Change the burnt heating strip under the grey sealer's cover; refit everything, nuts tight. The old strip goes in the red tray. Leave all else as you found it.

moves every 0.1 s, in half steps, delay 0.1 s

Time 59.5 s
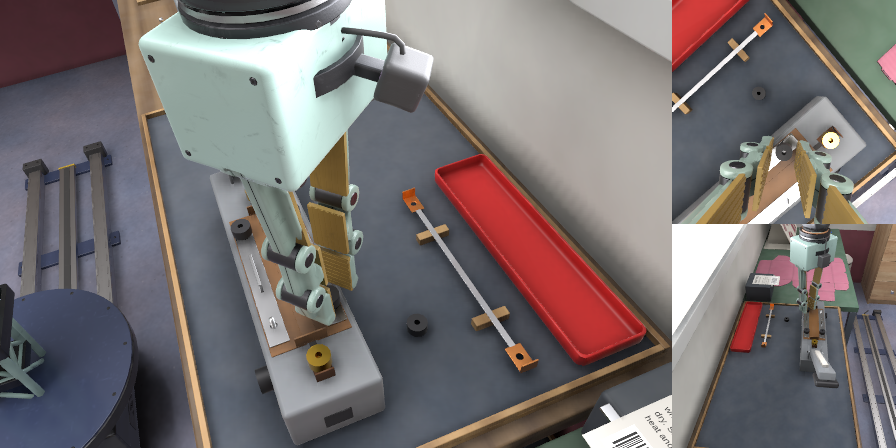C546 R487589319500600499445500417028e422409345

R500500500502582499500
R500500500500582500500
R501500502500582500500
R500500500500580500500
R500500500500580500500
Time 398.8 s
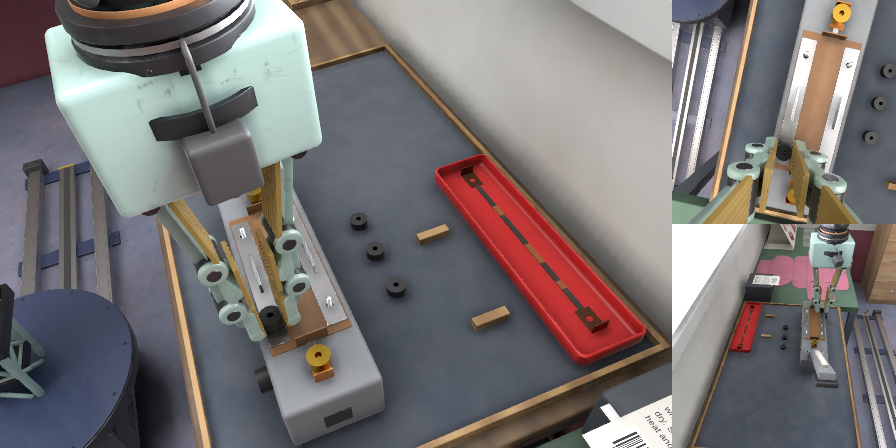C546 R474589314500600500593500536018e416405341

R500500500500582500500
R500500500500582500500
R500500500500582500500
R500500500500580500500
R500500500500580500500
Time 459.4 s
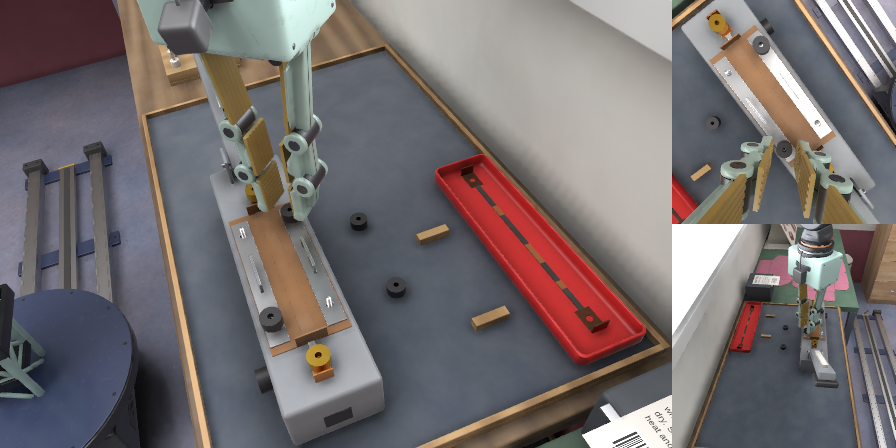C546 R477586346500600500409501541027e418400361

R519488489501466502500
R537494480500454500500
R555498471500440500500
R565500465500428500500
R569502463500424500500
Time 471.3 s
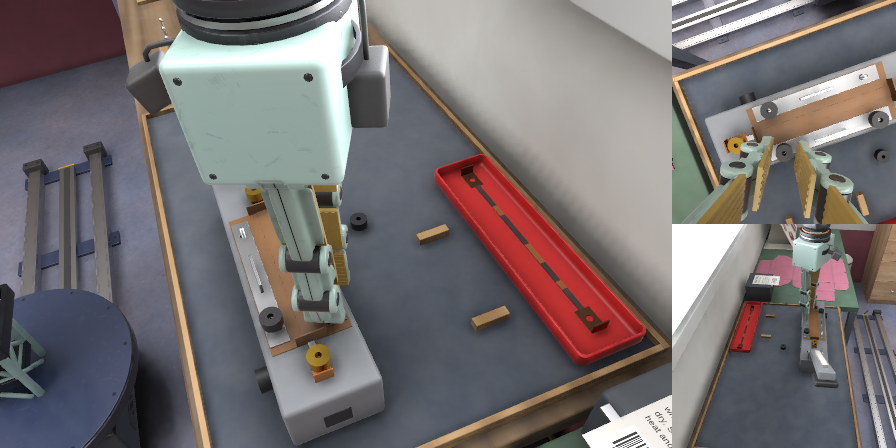C546 R487589318501600500514500599028e422409344

R500498500500488500500
R500498500500458500500
R500498500500432500500
R500498500500420500500
R500498500500418500500
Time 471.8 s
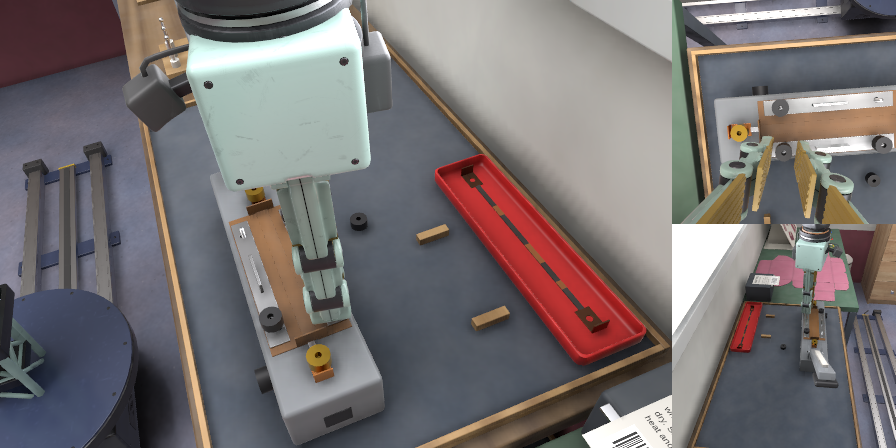C546 R487589319500600500479500598028e422409344

R500500500500418500500
R500500500500418500500
R500500500500418500500
R500500500500420500500
R500500500500420500500
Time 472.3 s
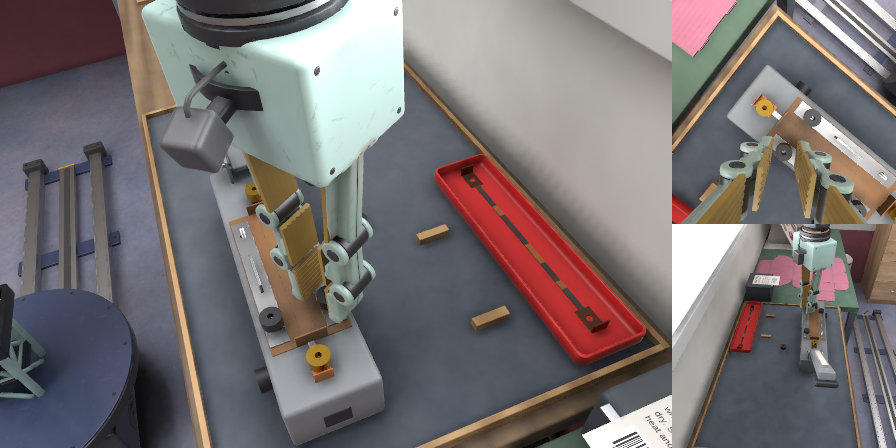C546 R487589319500600500418500557028e421409344

R500500500500418500500
R500500500500418500500
R500500500500418500500
R500500500500418500500
R500500500500420500500
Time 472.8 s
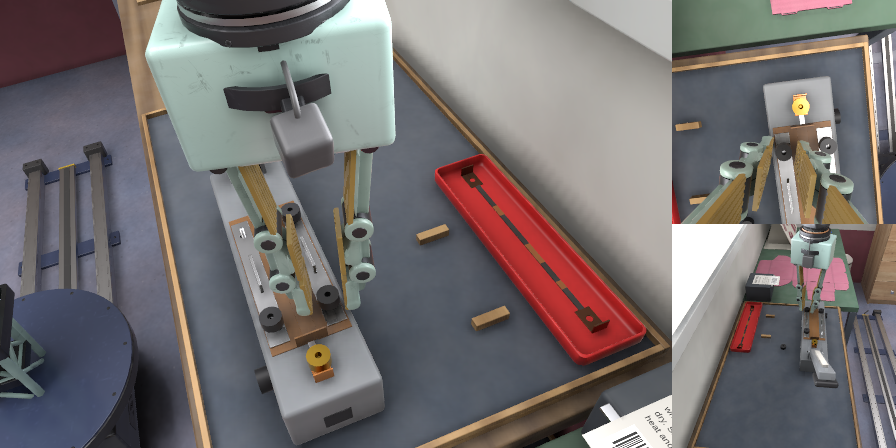C546 R487589319500600500401500485028e422409344

R502500499500420500500
R500500500500418500500
R500500500500418500500
R500500500499420498500
R500500500499420498500
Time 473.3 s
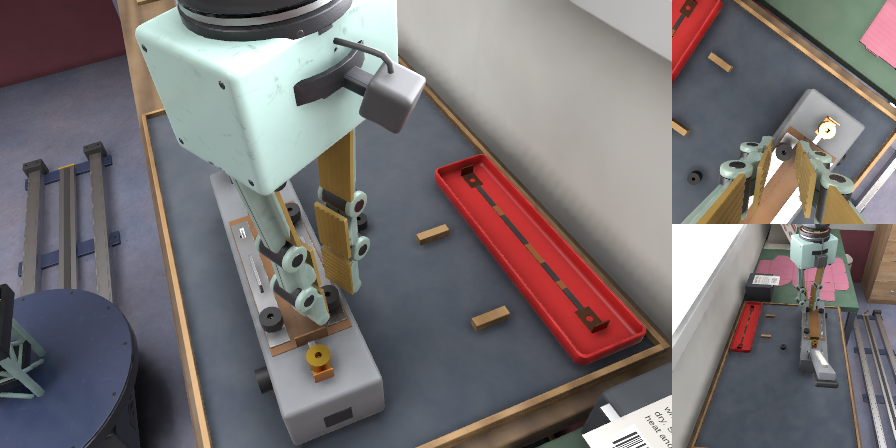C546 R487589319500600500438500421028e422409344

R500500500500418500500
R500500500500418500500
R500502500500418500500
R500500500500420500500
R500500500500420500500
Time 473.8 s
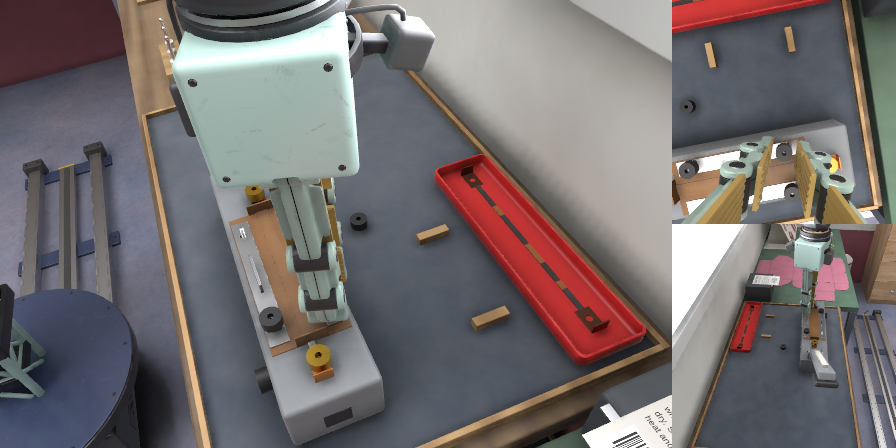C546 R487589319501600500509500400028e421409344

R500500500500418500500
R500500500500418500500
R500500500500418500500
R500500500500418500500
R500498500499420498500
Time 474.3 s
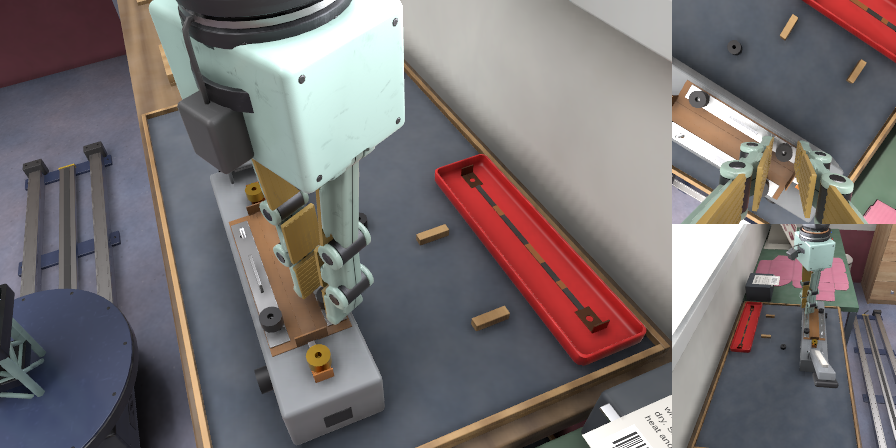C546 R487589319500600501575500434028e422409344

R500500500499420498500
R500500500500418500500
R500500500500418500500
R500500500500420500500
R500500500500420500500
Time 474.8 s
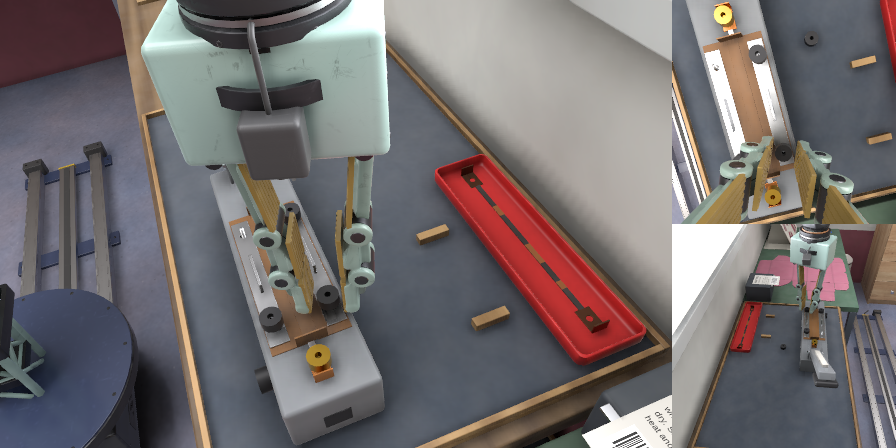C546 R487589319500600501600500503028e422409344

R500502500500418500500
R500500500500420500500
R500498500499446498500
R500500500499478498500
hold
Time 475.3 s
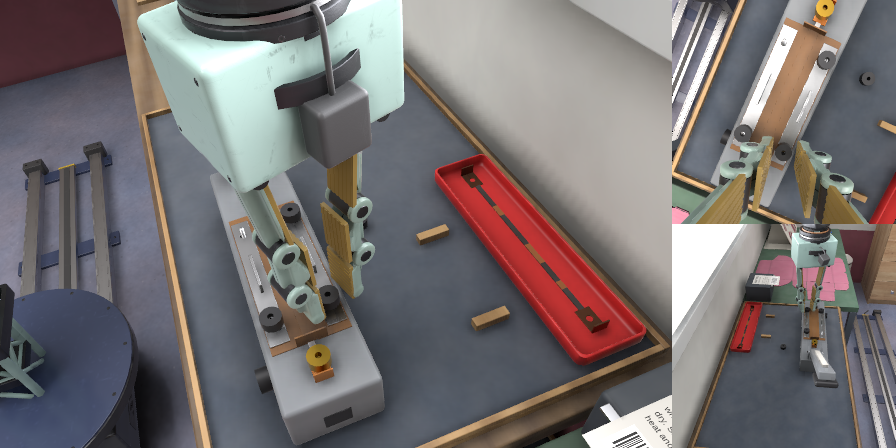C546 R487589319500600500580500560028e422409344

R500500500500502500472
hold
hold
hold
hold
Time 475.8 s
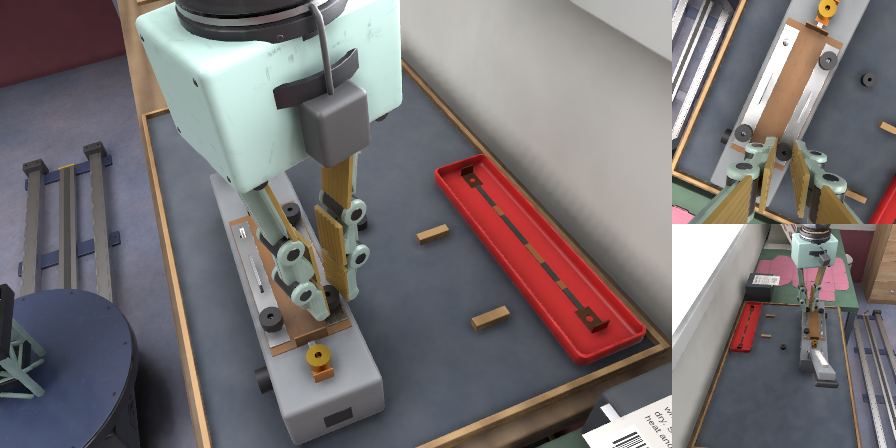C546 R487589319501600500580499560018e421409344

hold
hold
hold
R500500500501532502500
R500500500501566502500
R500500500500582500500
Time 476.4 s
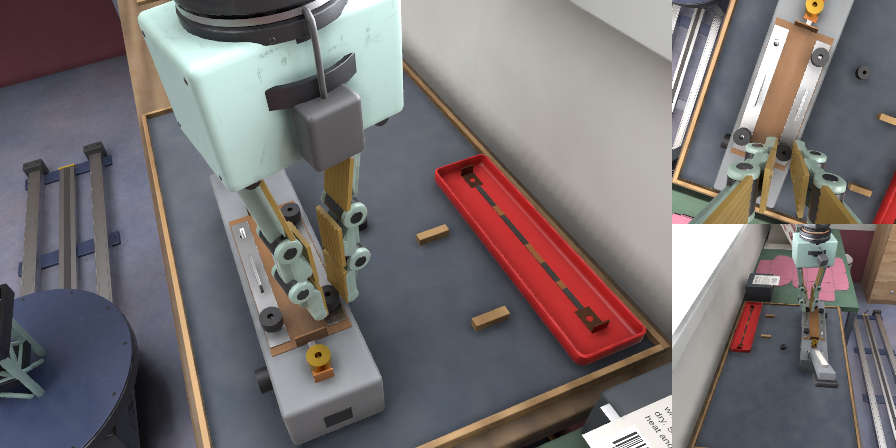C546 R487589319500600500588500547018e421409344

R500500500500582500500
R500500500500580500500
R500500500500582500500
R500500500500582500500
R500500500500582500500
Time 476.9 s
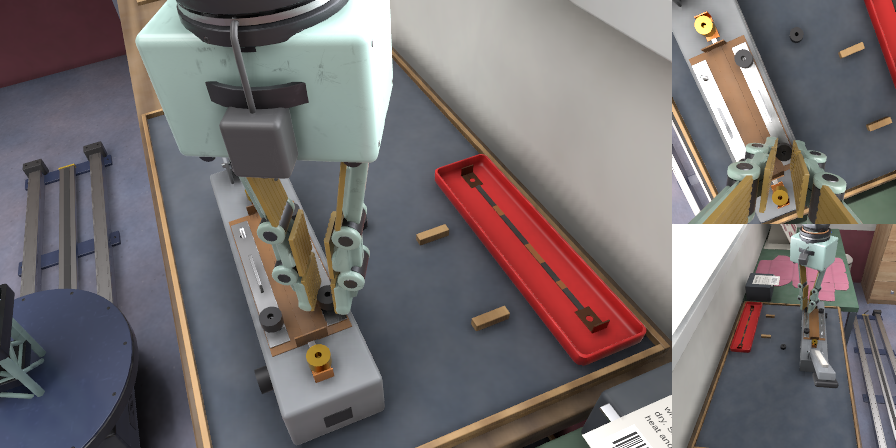C546 R487589319500600500596500473018e422409345

R500500500500580500500
R500500500500582500500
R500500500500582500500
R500500500502582499500
R500500500502580499500
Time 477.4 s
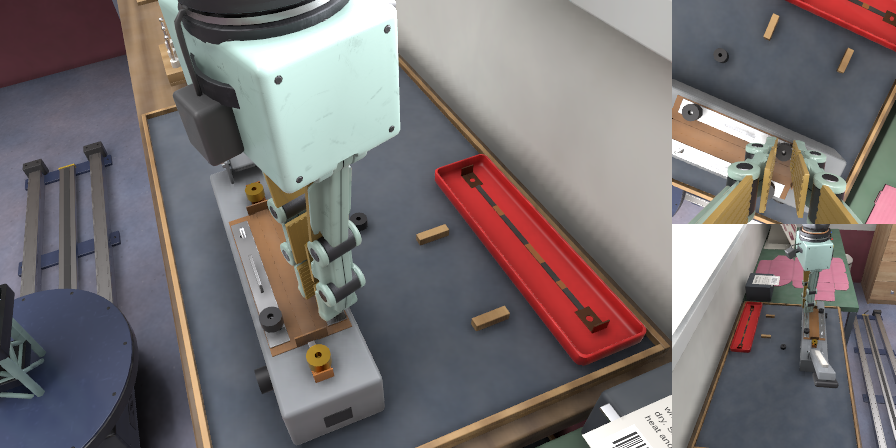C546 R487589319500600500552500414018e422409345

R500500500500580500500
R500500500501582502500
R500500500501582502500
R500500500500582500500
R500500500500582500500
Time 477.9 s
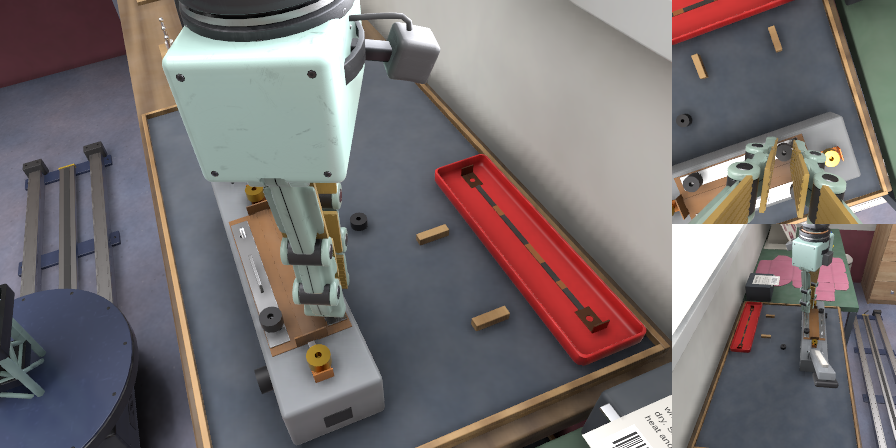C546 R487589319500600500480500402018e422409345

R500500500500582500500
R500500500500580500500
R500500500500580500500
R500500500500582500500
R500500500500582500500
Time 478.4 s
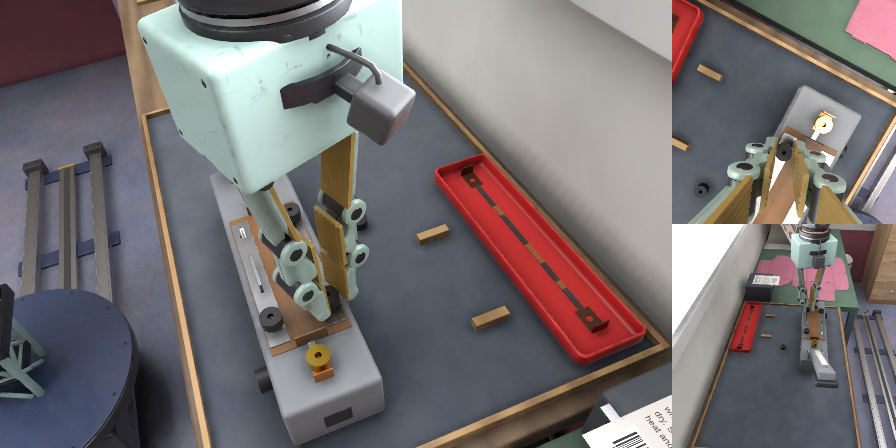C546 R487589319500600500418500443018e422409345

R500500500500582500500
R500500500500582500500
R500500500500582500500
R500500500500580500500
R500500500500580500500
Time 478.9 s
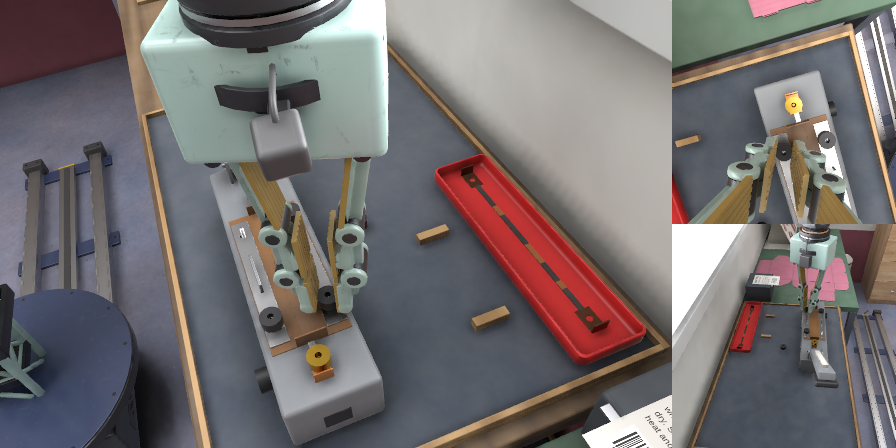C546 R487589319500600500401500515018e422409344

R500500500500582500500
R500500500500582500500
R500500500500582500500
R500500500500582500500
R500500500500582500500
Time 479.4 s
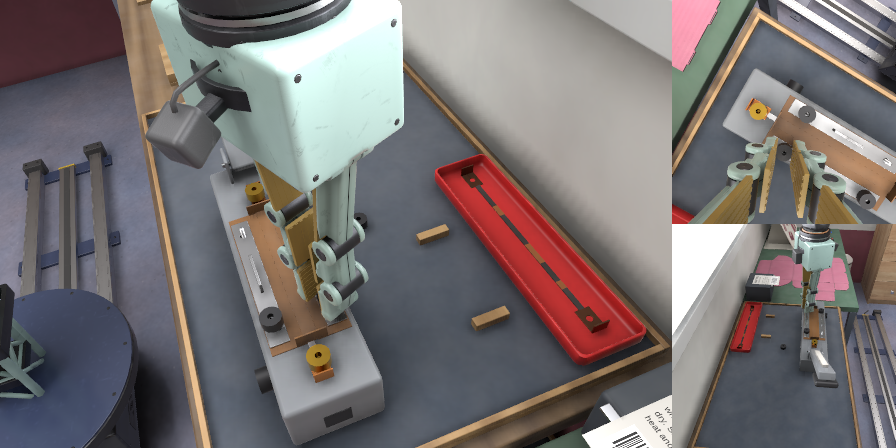C546 R487589319500600500438500579018e422409344

R500500500500580500500
R500500500500580500500
R500500500500582500510
R500500500500562500500
R500500500500528500500
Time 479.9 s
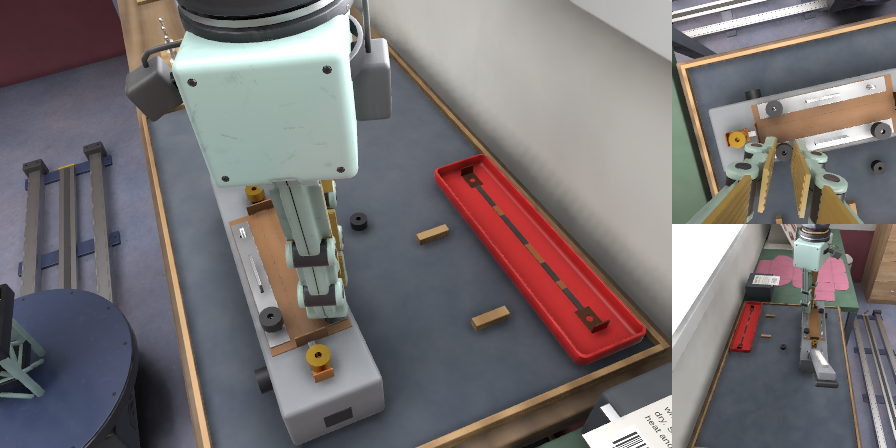C546 R487589319500600500507500600025e422409344

hold
hold
R500500500500478500500
R500500500500446500500
R500500500500424500500
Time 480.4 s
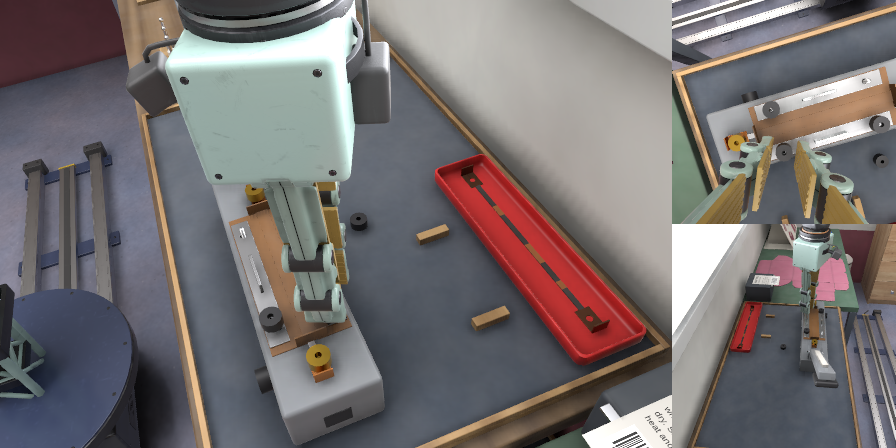C546 R487589319500600500503500600028e422409344

R500500500500418500500
R500500500500418500500
R500500500500418500500
R500500500500420500500
R500500500500418500500
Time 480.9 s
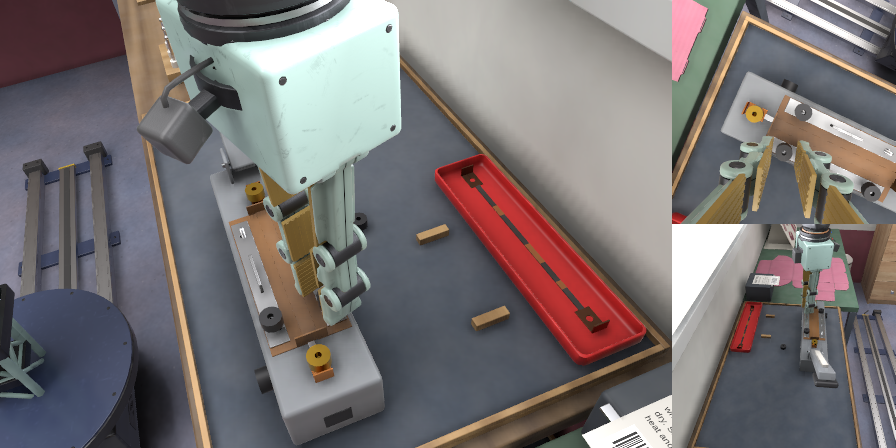C546 R487589319500600500434500575028e422409344

R500500500500418500500
R500500500500420500500
R500500500500418500500
R500500500500418500500
R500500500500420500500
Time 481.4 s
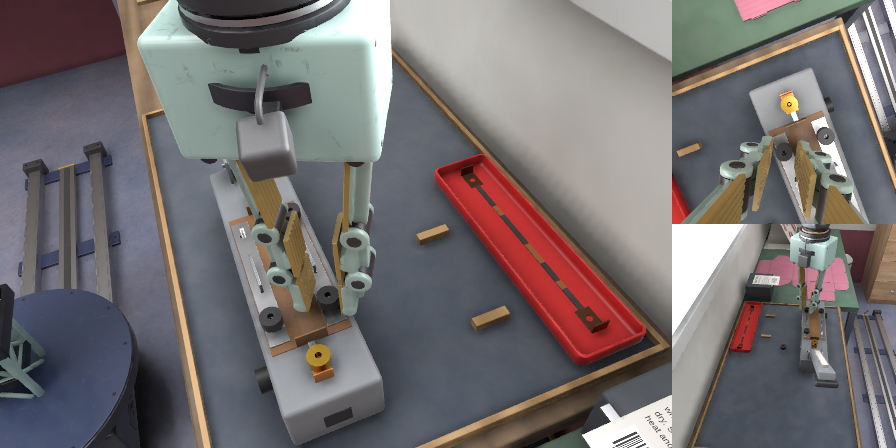C546 R487589319500600500400500509028e422409344

R500500500500420500500
R500500500500418500500
R500500500500418500500
R500500500500418500500
R500500500500418500500
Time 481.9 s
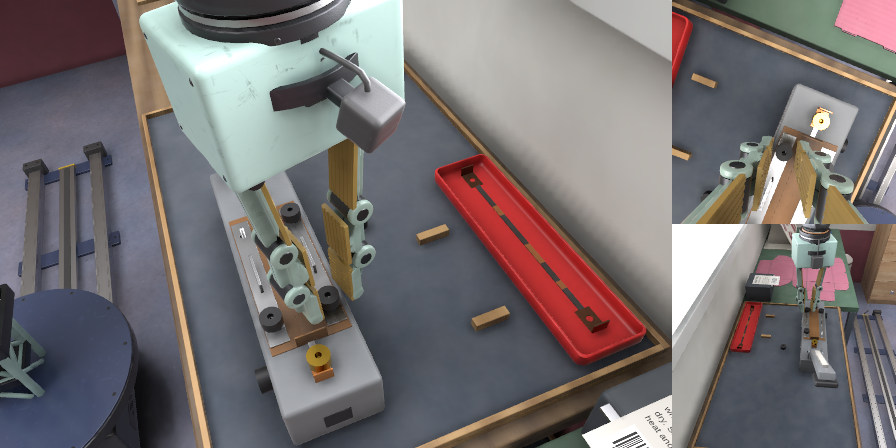C546 R487589319500600500421500439028e422409344

R500500500500418500500
R500500500500420500500
R500500500500420500500
R500500500500418500500
R500500500500418500500
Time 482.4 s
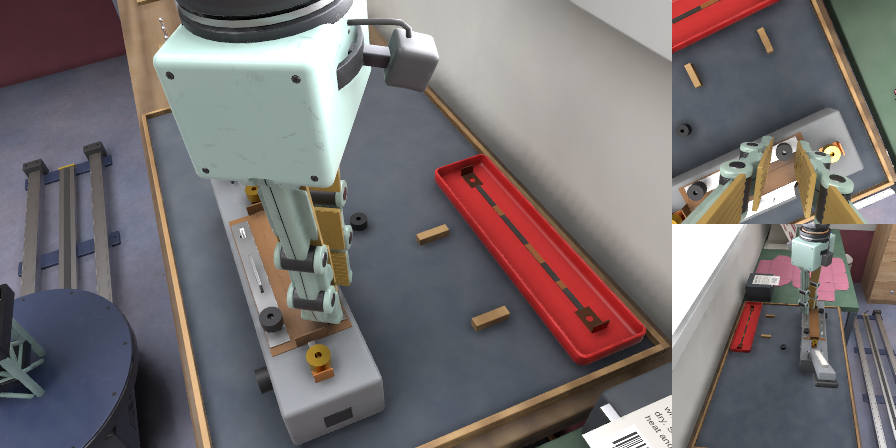C546 R487589319500600500485500401028e422409344

R500500500500418500500
R500500500500418500500
R500500500500420500500
R500500500500420500500
R502500499499418498500
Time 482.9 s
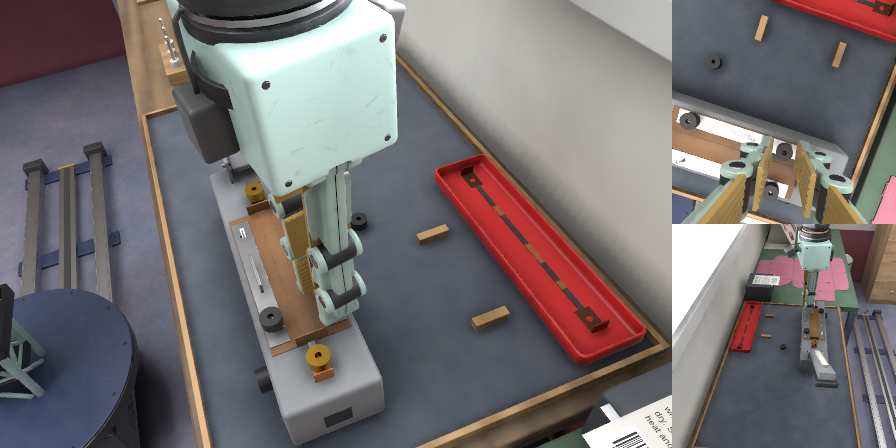C546 R487589319500600500556500417028e422409344

R502500499499418498500
R500500500500418500500
R498500501500420500500
R500500500500420500500
R500500500500418500500
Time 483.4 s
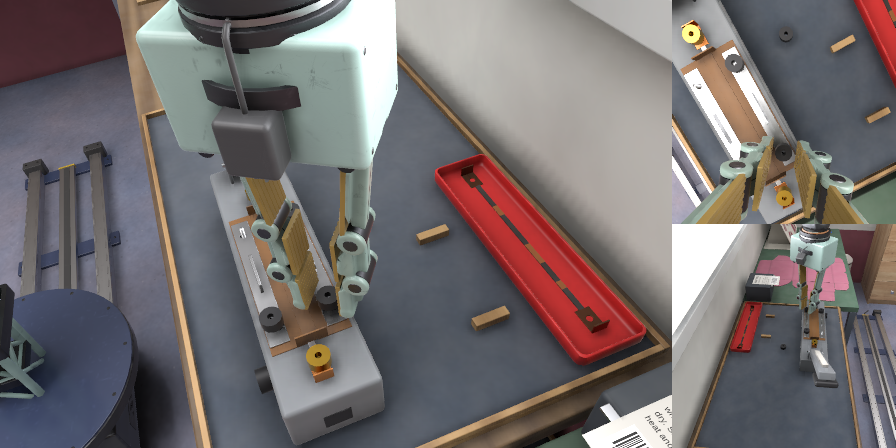C546 R487589319500600500596500471028e422409344

R500500500500418500500
R500500500500418500500
R500500500500420500500
R500500500500428500500
R500500500500458500500
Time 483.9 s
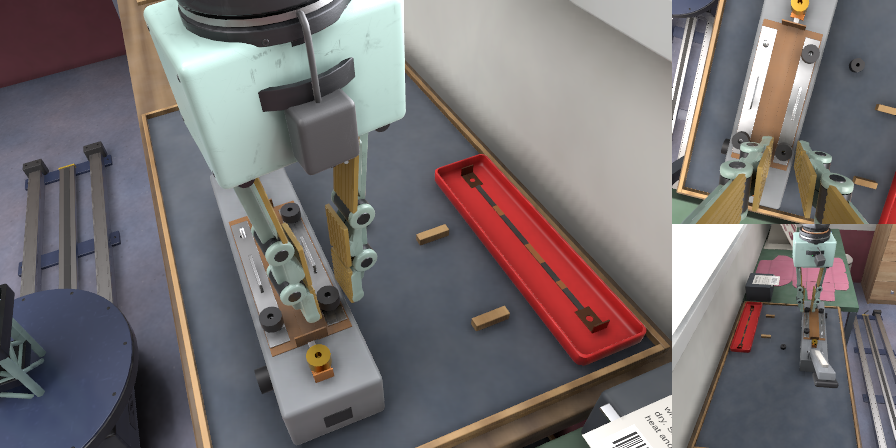C546 R487589319500600500586500551028e422409344

hold
hold
R500500500500502500472
hold
hold
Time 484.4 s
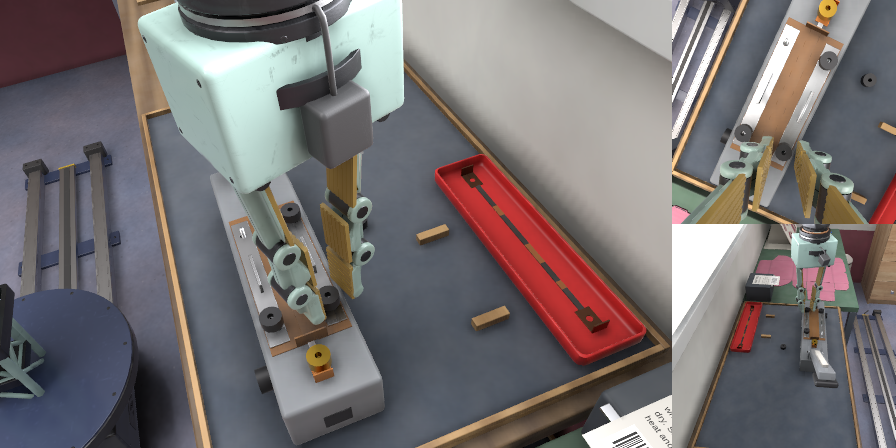C546 R487589319500600500579500561028e422409344

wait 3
R500500500
hold
hold
R500500500500534500500
R500500500500566500500
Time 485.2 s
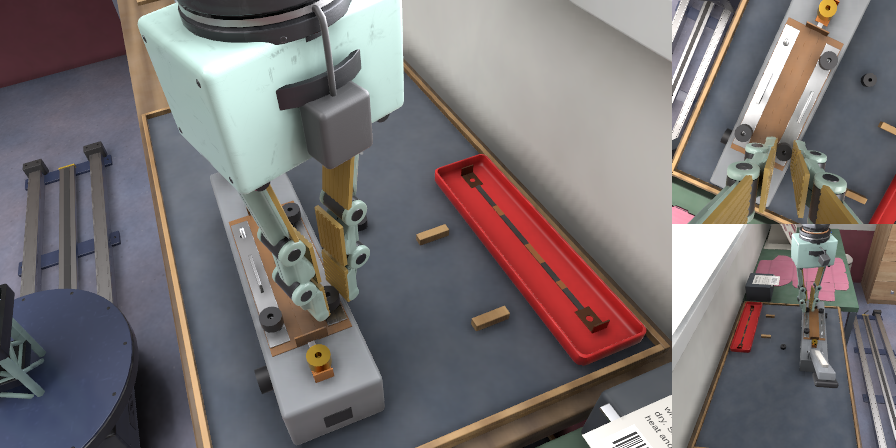C546 R487589319500600500581500559018e422409344

R500500500500580500500
R500500500500582500500
R500500500500582500500
R500500500500582500500
R500500500500582500500
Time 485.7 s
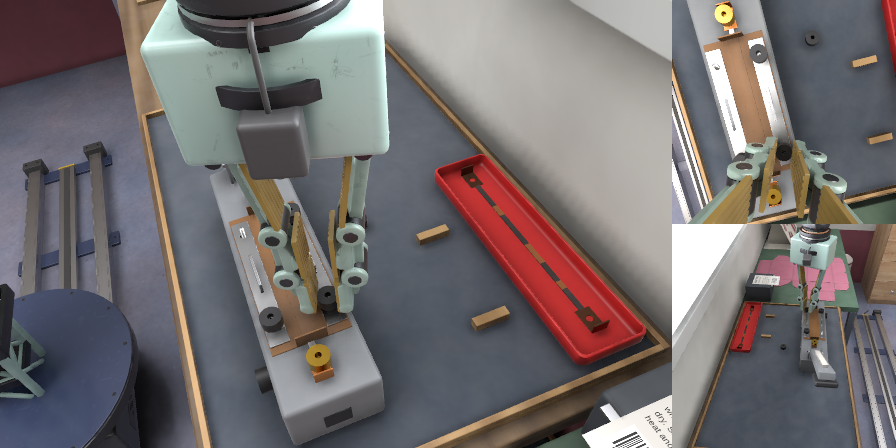C546 R487589319500600500599500488018e422409344

R500500500500582500500
R500500500500582500500
R500500500500580500500
R500500500500580500500
R500500500500582500500
